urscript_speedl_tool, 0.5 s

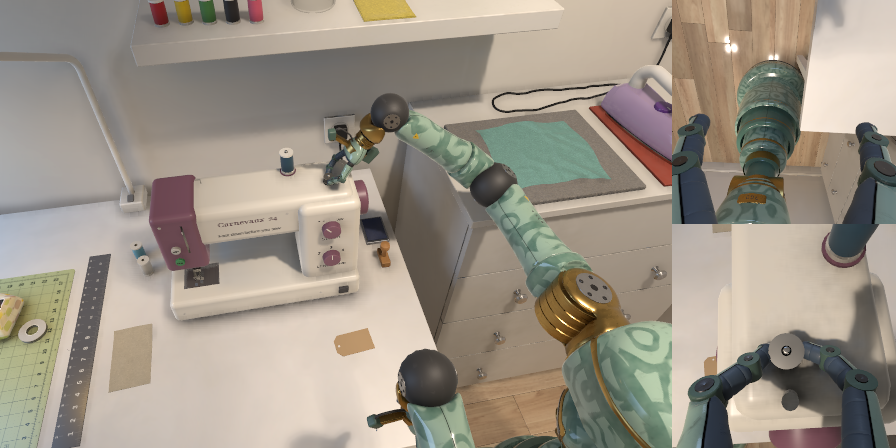R -9 620 696, -61 79 -10, -17 0 98, 13, tips 0 -11 95, 0 13 96. L 108 701 247, 0 100 0, -19 0 98, 83, tips 0 50 96, 0 -49 97. Camera 922, 0 73 68, 100 0 0

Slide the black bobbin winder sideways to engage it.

speedl(in_tool([-0.012, 0.000, -0.011, 0.00, 0.00, 0.00]), a=5) # right
rq_move(255) # right
set_thumb([0.000, 0.000, 0.000]) # right
set_index([0.000, 0.000, 0.000]) # right
speedl(in_tool([0.000, 0.000, 0.000, 0.00, 0.00, 0.00]), a=5) # left
rq_move(0) # left
set_thumb([0.000, 0.000, 0.000]) # left
set_index([0.000, 0.000, 0.000]) # left
